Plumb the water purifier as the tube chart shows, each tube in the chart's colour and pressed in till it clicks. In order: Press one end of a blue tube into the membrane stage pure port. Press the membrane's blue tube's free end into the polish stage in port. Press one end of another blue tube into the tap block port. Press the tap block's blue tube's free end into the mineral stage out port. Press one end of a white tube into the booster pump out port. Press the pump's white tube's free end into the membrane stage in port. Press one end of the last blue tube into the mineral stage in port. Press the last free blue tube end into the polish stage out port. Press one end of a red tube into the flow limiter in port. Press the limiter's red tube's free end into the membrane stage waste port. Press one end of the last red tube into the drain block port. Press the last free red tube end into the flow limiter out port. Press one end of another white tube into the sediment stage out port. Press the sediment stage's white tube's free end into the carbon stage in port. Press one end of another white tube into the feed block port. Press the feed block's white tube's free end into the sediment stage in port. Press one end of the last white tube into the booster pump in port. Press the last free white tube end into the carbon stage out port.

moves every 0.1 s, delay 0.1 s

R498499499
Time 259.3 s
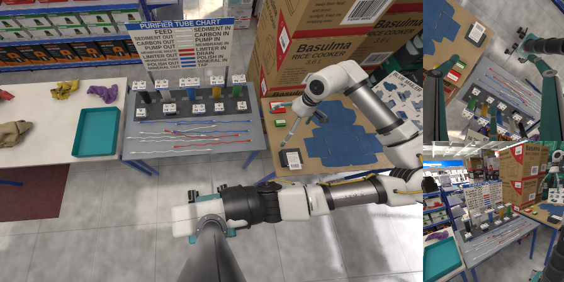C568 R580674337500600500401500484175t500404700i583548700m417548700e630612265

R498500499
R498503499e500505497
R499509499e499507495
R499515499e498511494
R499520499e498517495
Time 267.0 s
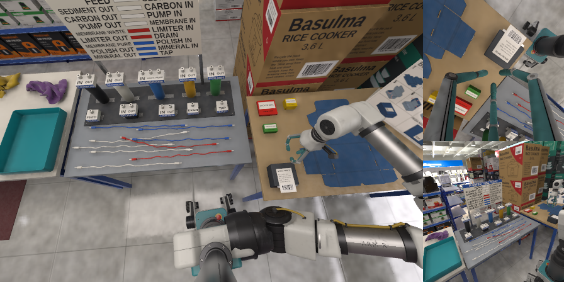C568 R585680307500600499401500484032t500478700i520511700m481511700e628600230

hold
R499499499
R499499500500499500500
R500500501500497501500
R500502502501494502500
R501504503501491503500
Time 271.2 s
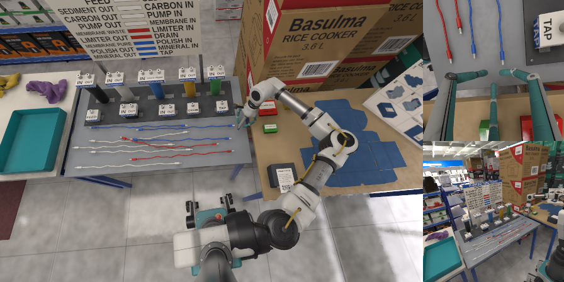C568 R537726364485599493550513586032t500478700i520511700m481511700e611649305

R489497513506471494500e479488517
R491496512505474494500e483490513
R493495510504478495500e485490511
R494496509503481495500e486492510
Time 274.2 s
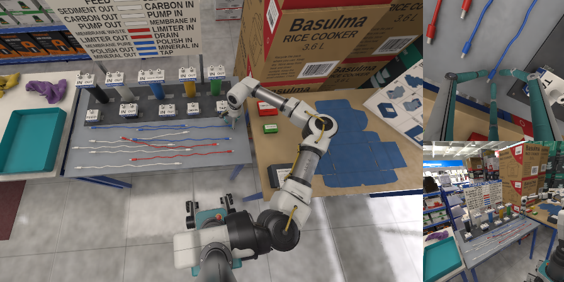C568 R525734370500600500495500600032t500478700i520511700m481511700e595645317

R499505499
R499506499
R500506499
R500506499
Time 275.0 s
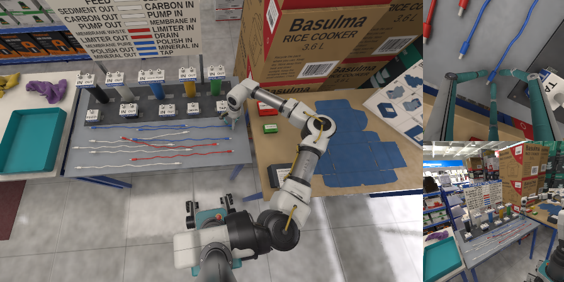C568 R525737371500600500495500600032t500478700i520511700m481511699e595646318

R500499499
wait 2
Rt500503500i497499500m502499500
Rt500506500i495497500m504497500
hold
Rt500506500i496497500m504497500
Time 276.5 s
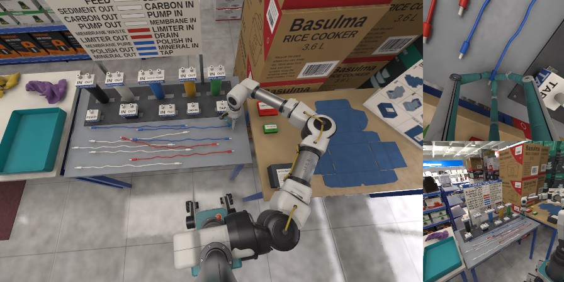C568 R525737370500600500495500600007t500487699i503506696m494507697e595646318

R498497481501500491500t500514495i499490499m505488497
R497497473501500487500t500516494m504488497
R497498469501500485500i499489498m504487497
R497499468501500482500t500518493i497488497m506486495
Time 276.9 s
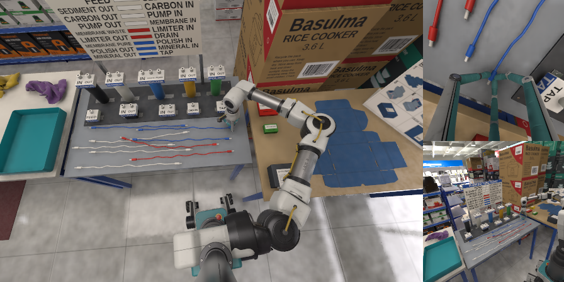C568 R525737366508600501495500600007t500486699i504506697m494507697e593645319

R497500470501500480500i488489494m515489493
R496502477501500478500t500520492i485488492m517488491
R495503486501500477500i487488493
R494504493501500476500t500519493i488486493m517487491
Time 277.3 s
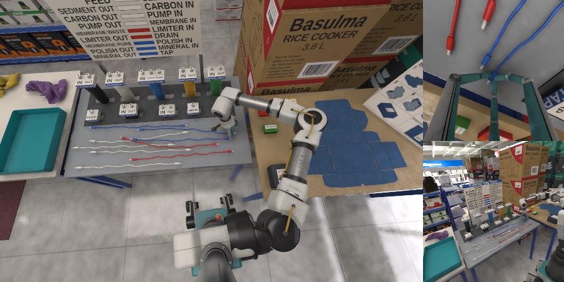C568 R526737356528596502495500600006t500487699i502507696m494507697e584642323

R494504496501500477500
R494504497501500476500
R495504498501500477500
R496503499501500483500
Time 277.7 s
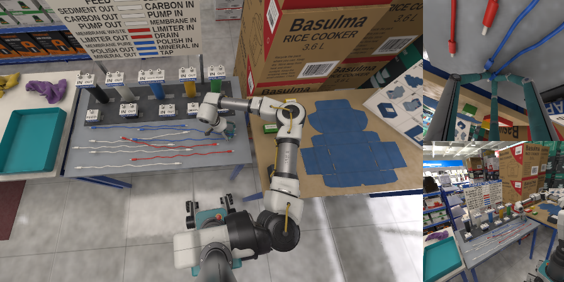C568 R526737355553585503495500600006t500488698i501507696m494506697e567642329

R498502499i490484494
hold
hold
hold
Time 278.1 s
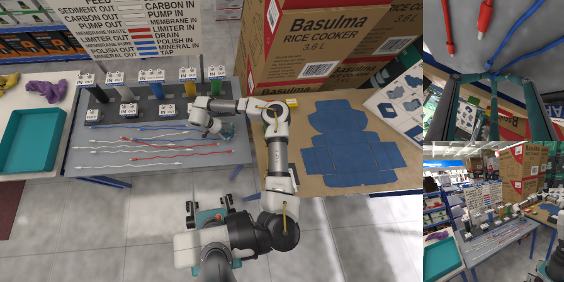C568 R527737355565576503495500600006t500488698i501507696m494506697e557643331

R500502499
R500503499
Ri491483493
hold
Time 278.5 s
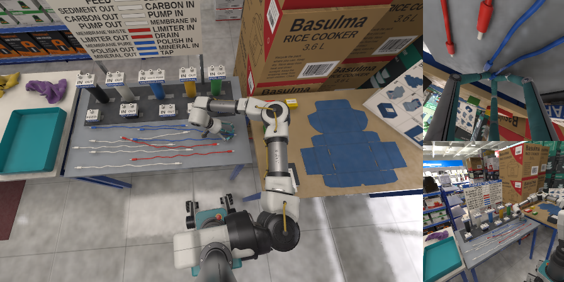C568 R527737355565576503495499600006t500487698i501507696m493506697e557643331

hold
R500485498502501501500t500528488i480477486m529481484e505489499
R501468497506503502500t500537482i471471478m538476475e507471497
R503449491510505504500i469471477m539476475e514454493
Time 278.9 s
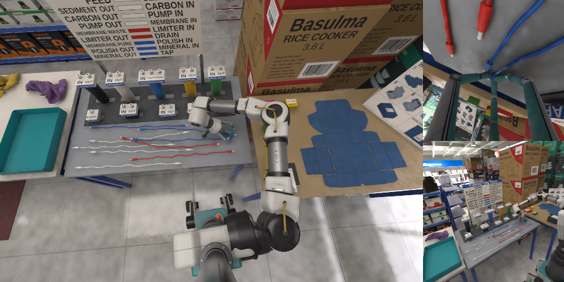C568 R526737355565576504496499600005t500487698i501507696m494506697e557643331

R505439481514506505500t500538482i468470476m539475474e522450489
R509442466517508506500t500536483i466474476e529446484
R514449454519509507500
R517456445519510508500
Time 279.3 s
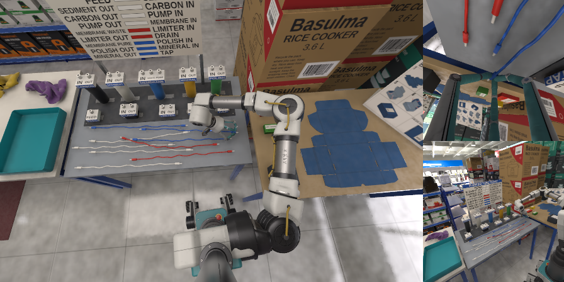C568 R528720350561578511502485599005t500489697i501508696m494506697e564627327

R518459440519510508500e534462478
R518460439519510508500e528460476
R518460439519510509500e523453471
R518460439518511509500e521456470
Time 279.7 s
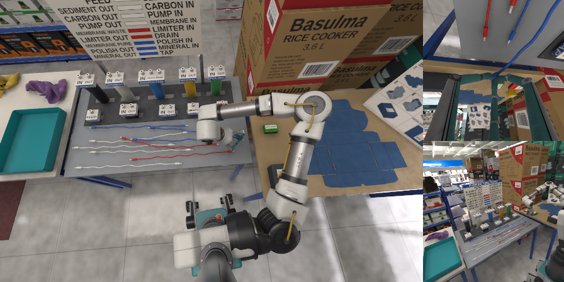C568 R533706333555580523514463592005t500490697i500508696m494507697e574613320

R518461441518511510500e520460469
R515463448518511510500
R510465460518510511500
R502468480518510512500
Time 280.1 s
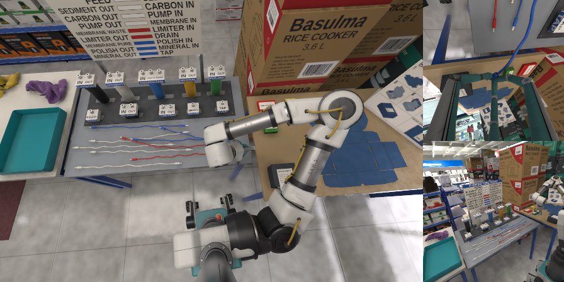C568 R538693315549580535530447579005t500490697i500508696m494507697e580598311

R493472501518510512500
R484477524518510513500e506490487
R477482542518510513500e502494494
R472484553518510513500e499497499
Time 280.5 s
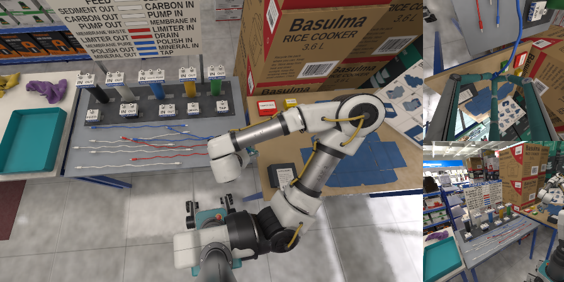C568 R537684314543577547546437563005t500490697i500508696m494507697e583592305

R471485558517509514500e499502502
R470486559517508514500e497504505
R470486560517508515500e496505506
R470486560518508515500
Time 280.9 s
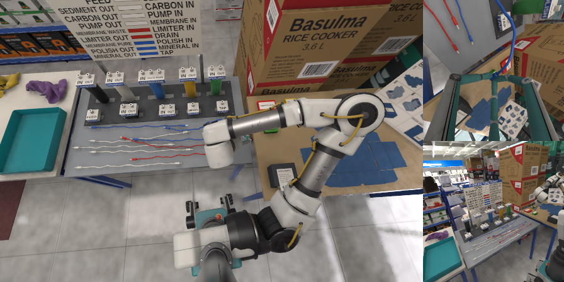C568 R528679333537574557562435544005t500490697i500508696m494507697e582591305

R470486560517507515500
R470486560517507516500
R470486560517506517500
R470485561517506517500e491509510
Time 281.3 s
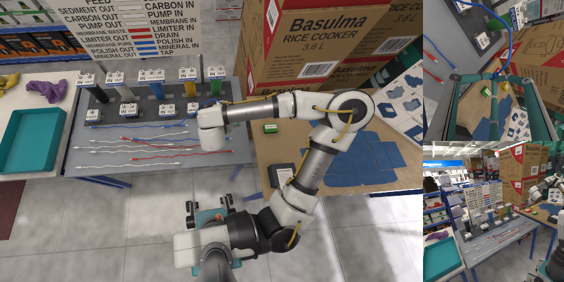C568 R518674354531568567576440526005t500490697i500508696m494507697e578593308

R470486560516506517500e489509511
R470486560516506517500e487510512
R470486560516505518500e487513513
R471488561516505518500e488515514
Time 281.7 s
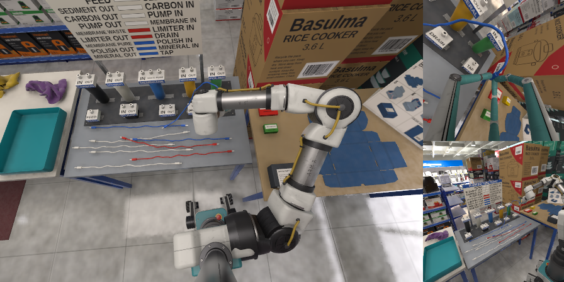C568 R508669375524560576588453509005t500490697i500508696m494507697e574595311

R473489562515504518500
R479492564515504518500
R485496566514503518500
R493501567513503517500
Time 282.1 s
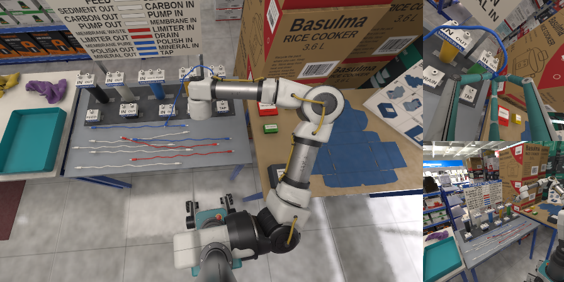C568 R499665396518551584596471497005t500490697i500508696m494507697e569600316

R499505568512502517500
R503508565512502515500e499528513
R505510559510501514500
R504513540508501510500
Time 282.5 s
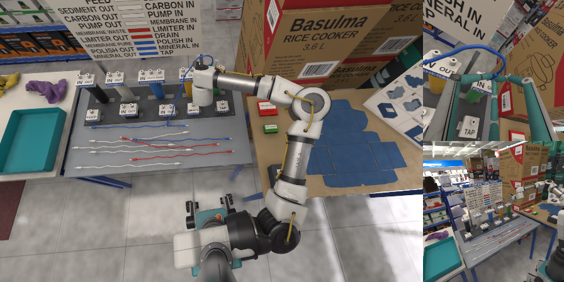C568 R498666419513542590599491490005t500491697i500508696m494507697e568609321

R502515521
R500511507
hold
R499501499
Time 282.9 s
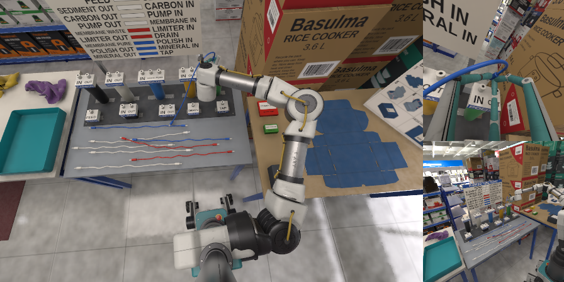C568 R499670430510537592599500489005t500491697i500509695m494507697e567615323

hold
hold
hold
R500504495
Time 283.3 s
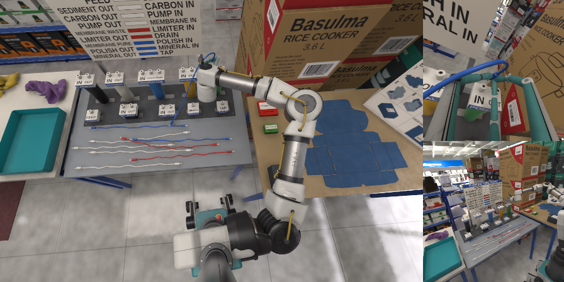C568 R499670430510536593599500489005t500491697i500509695m494507697e567615323

R501509491
R501509491
hold
hold
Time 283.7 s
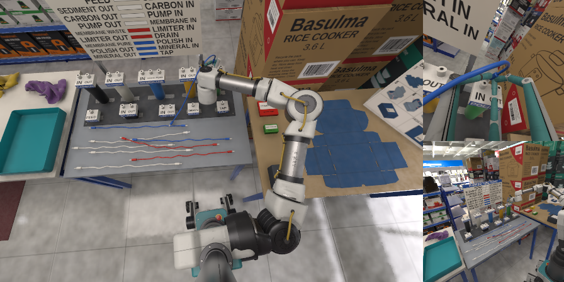C568 R499673428510536593599500489005t500491697i499509695m494507697e568616323

hold
hold
hold
hold
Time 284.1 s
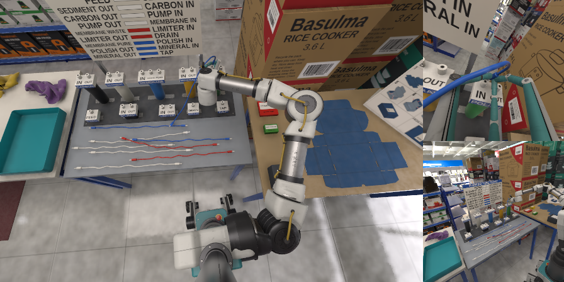C568 R499673428510536593599500489005t500491697i499509695m494506697e568616323

hold
hold
hold
R498498500497497495500
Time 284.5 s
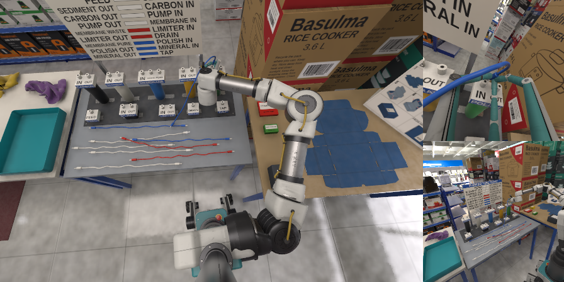C568 R499673428510536593599500489005t500491697i499509695m493506697e568616323

R497497501495495490500
R497496502493493486500
R496496501492492485500
R496496502491492485500
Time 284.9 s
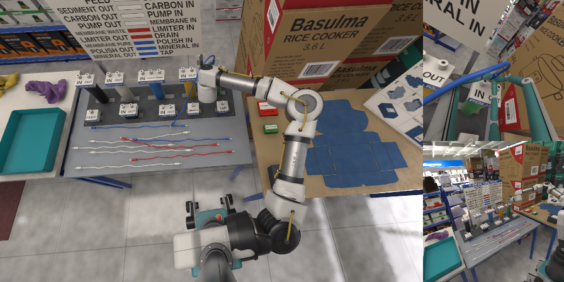C568 R499673428509540591599489495005t500491697i499509695m493506697e567615323

R496496501491493485500
R497497501494495489500
hold
hold
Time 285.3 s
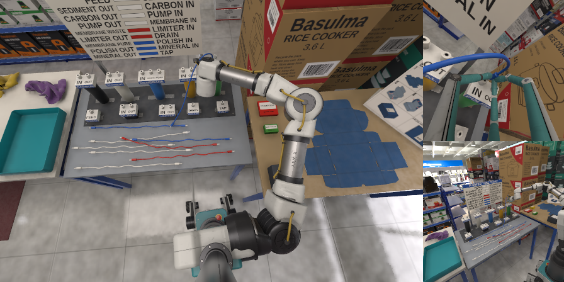C568 R498673429510547588596474504005t500491697i499509695m493506697e565612322

hold
hold
hold
R499502498
R499506499
